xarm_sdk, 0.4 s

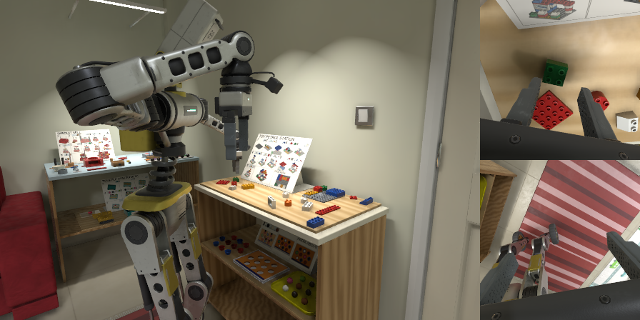R 350 -330 351, 0 0 -100, 0 -100 0, 110. L 111 641 80, 0 -1 -100, 51 -86 1, 46. Base. Camera 489 -930 442, -22 96 -18, 98 22 -2
right.set_servo_cartesian([349.8, -329.8, 351.2, -180.0, 0.0, 0.0])
right.set_gripper_position(850)
left.set_servo_cartesian([110.6, 640.9, 79.9, 179.5, 0.2, 30.3])
left.set_gripper_position(358)
base.move(0.0, 0.0, 0.0)

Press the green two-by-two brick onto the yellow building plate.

right.set_servo_cartesian([349.9, -330.1, 350.6, -180.0, 0.0, 0.0])
left.set_servo_cartesian([107.1, 649.1, 59.9, 180.0, -0.1, 28.8])
base.move(0.1, 0.0, 0.0)
